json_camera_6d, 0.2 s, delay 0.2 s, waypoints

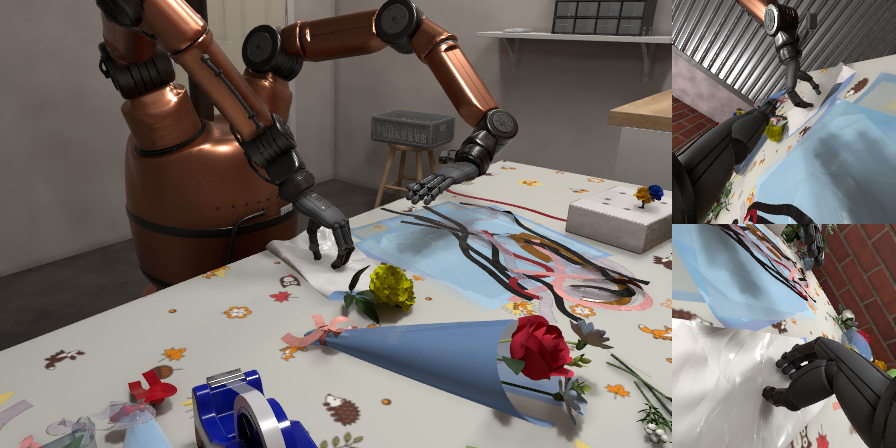R -12 55 943, -2 94 35, 89 17 -41, 30, tips 13 18 104, 18 60 105, 3 61 105, -11 61 102. L 175 -13 1004, -28 96 4, 62 15 77, 25, tips 46 -87 62, 22 -120 81, 4 -129 86, -14 -122 82. Camera 1148, 1 -94 -35
{"right": {"position": [-0.012, 0.055, 0.943], "rotation": [0.447, -0.308, 0.840, 0.894, 0.170, -0.414], "gripper": 0.030, "thumb": [0.013, 0.018, 0.104], "index": [0.018, 0.060, 0.105], "middle": [0.003, 0.061, 0.105], "ring": [-0.011, 0.061, 0.102]}, "left": {"position": [0.175, -0.013, 1.004], "rotation": [-0.736, -0.241, 0.633, 0.616, 0.150, 0.773], "gripper": 0.025, "thumb": [0.046, -0.087, 0.062], "index": [0.022, -0.120, 0.081], "middle": [0.004, -0.129, 0.086], "ring": [-0.014, -0.122, 0.082]}}

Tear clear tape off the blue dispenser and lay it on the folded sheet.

{"right": {"position": [-0.018, 0.013, 0.909], "rotation": [0.447, -0.312, 0.838, 0.891, 0.079, -0.446], "gripper": 0.029, "thumb": [0.013, 0.019, 0.105], "index": [0.018, 0.060, 0.105], "middle": [0.003, 0.060, 0.105], "ring": [-0.011, 0.061, 0.102]}, "left": {"position": [0.175, -0.013, 1.004], "rotation": [-0.736, -0.240, 0.633, 0.616, 0.150, 0.773], "gripper": 0.024, "thumb": [0.046, -0.087, 0.062], "index": [0.023, -0.120, 0.081], "middle": [0.004, -0.128, 0.086], "ring": [-0.015, -0.121, 0.083]}}
